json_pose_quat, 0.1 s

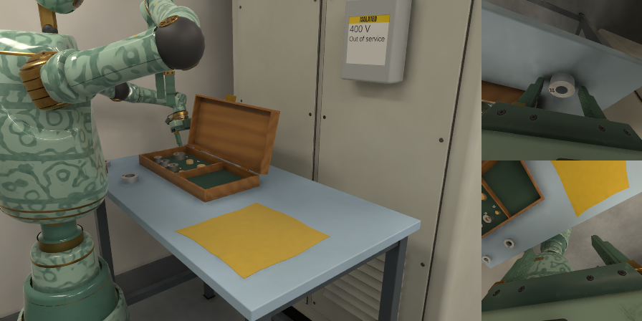R 308 -163 340, 0 0 -100, 0 -100 0, 110. L 530 496 18, 11 -33 -94, 94 33 0, 67. Base. Camera 103 -1169 489, 36 88 -30, 92 -38 -1
{"right": {"position": [0.308, -0.163, 0.340], "rotation": [0.000, -1.000, 0.000, 0.001], "gripper": 0.110}, "left": {"position": [0.530, 0.496, 0.018], "rotation": [0.142, 0.569, 0.804, -0.103], "gripper": 0.067}, "base": [0.000, 0.000, 0.000]}

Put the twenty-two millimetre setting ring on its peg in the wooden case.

{"left": {"position": [0.530, 0.496, 0.019], "rotation": [0.142, 0.568, 0.804, -0.102]}}
